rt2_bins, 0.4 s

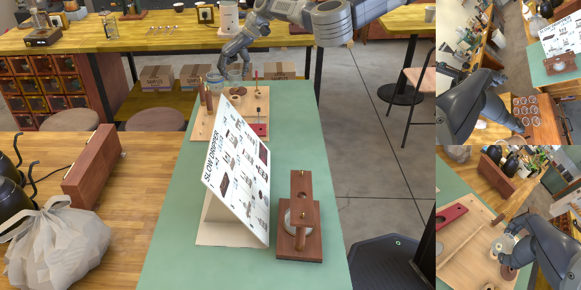R 544 -444 1060, 1 0 -100, 99 -15 1, 40, tips 15 19 124, 24 74 125, 6 74 125, -10 42 56, -22 41 51. L 362 368 1349, 0 0 -100, -100 0 0, 96, tips 15 12 123, 21 -106 124, 4 -106 125, -13 -107 122, -28 -104 102. Base. Camera 827 661 1613, -14 -79 -60, -97 24 -8

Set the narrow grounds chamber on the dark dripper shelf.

0 130 198 153 127 127 140 188 128 128 128 128 128 128 128 128 128 128 128 128 128 128 128 128 129 128 128 128 128 0 128 128 128 128 128 128 128 128 128 128 128 128 128 128 128 128 128 128
